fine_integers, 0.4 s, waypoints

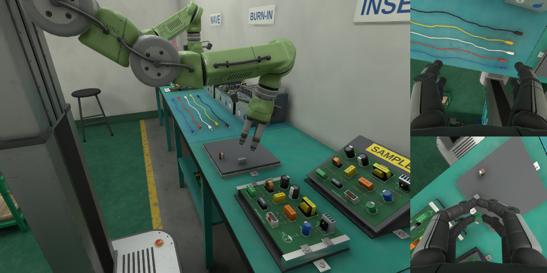R 461 -144 902, -20 14 -97, 56 83 1, 0, tips 19 -8 143, 18 4 142, -18 12 146, -18 -14 146. L 430 348 1017, -1 0 -100, 18 -98 0, 126, tips 18 74 147, 18 -74 147, -18 -74 147, -18 74 147. Base. Camera 165 -694 1227, 25 86 -44, 96 -29 -3
46091,-14434,90175,-8484,-27804,-1139,0,1850,-821,14315,1842,368,14206,-1842,1241,14566,-1842,-1392,14556,42956,34815,101656,-31270,-2816,91,12610,1842,7401,14657,1842,-7409,14653,-1842,-7409,14653,-1842,7409,14653,0,0,0

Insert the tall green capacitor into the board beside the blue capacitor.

43499,-25139,90343,-2746,-28838,-294,699,1850,-1182,14445,1842,850,14357,-1842,676,14363,-1842,-793,14334,42940,34844,101655,-31256,-2815,91,12610,1842,7401,14657,1842,-7410,14652,-1842,-7410,14652,-1842,7409,14653,2,7,0
